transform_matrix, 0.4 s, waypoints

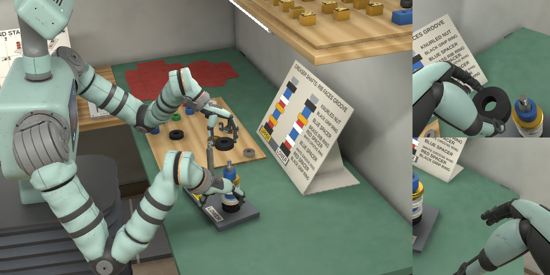R 440 -221 967, 0 35 -94, 100 0 0, 81, tips 13 -10 103, 18 89 104, 3 90 105. L 492 -5 1016, 2 -37 -93, -100 -6 0, 32, tips 13 -8 105, 13 -68 105, 5 -38 52. Base. Camera 293 -1304 1765, 10 87 -49, 99 -15 -6
right matrix: 0.005 1.000 0.000 0.440 0.938 -0.004 0.345 -0.221 0.345 -0.001 -0.938 0.967; gripper: 0.081; thumb: 0.013 -0.010 0.103; index: 0.018 0.089 0.104; middle: 0.003 0.090 0.105
left matrix: 0.056 -0.998 0.020 0.492 -0.927 -0.059 -0.370 -0.005 0.371 0.002 -0.929 1.016; gripper: 0.032; thumb: 0.013 -0.008 0.105; index: 0.013 -0.068 0.105; middle: 0.005 -0.038 0.052
base: 0.000 0.000 0.000

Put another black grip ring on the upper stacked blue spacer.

right matrix: 0.005 1.000 0.000 0.440 0.939 -0.004 0.345 -0.221 0.345 -0.001 -0.939 0.967
left matrix: 0.055 -0.998 0.020 0.493 -0.927 -0.059 -0.371 -0.030 0.372 0.002 -0.928 1.016; gripper: 0.016; thumb: 0.014 -0.026 0.103; index: 0.015 -0.050 0.102
